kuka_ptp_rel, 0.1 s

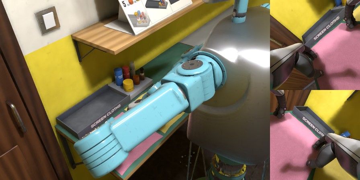R joints 56 -14 -94 82 13 -93 97, 371 165 27, 2 5 -100, 100 -1 1, 50, tips 15 14 125, 21 79 126, 4 79 126. L joints 83 84 -122 125 12 -37 85, 375 357 27, 2 -5 -100, -100 1 -2, 50, tips 15 -14 125, 21 -79 125, 4 -79 125. Torso joints 336. Base. Camera -217 738 813, 57 -57 -60, -75 -66 -9

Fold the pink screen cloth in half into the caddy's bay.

R: PTP_REL {A1 -0.73, A2 0.18, A3 0.30, A4 -0.35, A5 -0.78, A6 0.42, A7 -0.45}
R: GRIP(50.4)
L: PTP_REL {A1 -0.63, A2 -0.69, A3 -0.10, A4 -0.65, A5 -1.14, A6 0.16, A7 1.25}
L: GRIP(50.2)
